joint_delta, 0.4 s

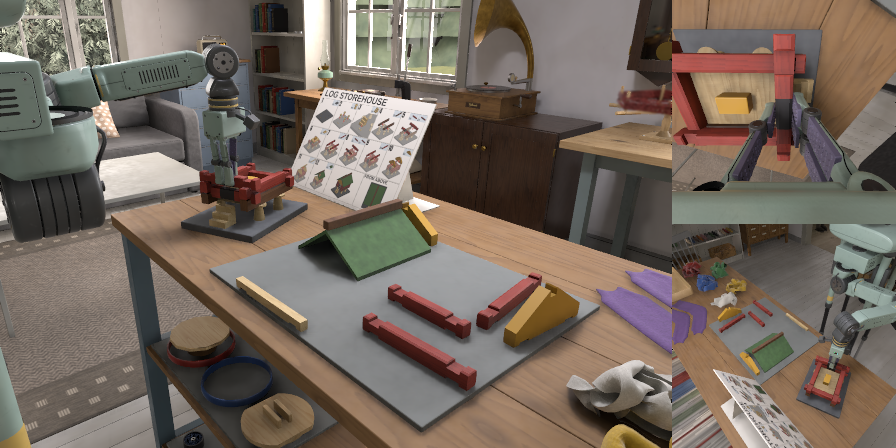R joints -88 101 79 101 77 99 50, 626 290 925, 0 0 -100, -91 -42 0, 19. Torso joints 618. Base. Camera 112 -749 1253, 58 73 -37, 78 -62 0

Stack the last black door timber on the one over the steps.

R501511487490486512504490
